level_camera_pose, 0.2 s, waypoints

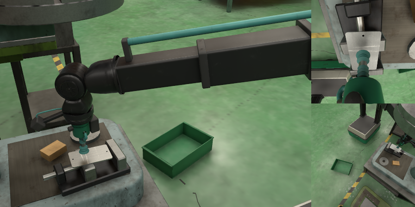R -176 502 615, 0 100 0, -58 0 81, 40. Camera 1042, 0 51 86, 100 0 0
R456625404500600500442500581040

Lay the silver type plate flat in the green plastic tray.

R456627404500600500442500581000
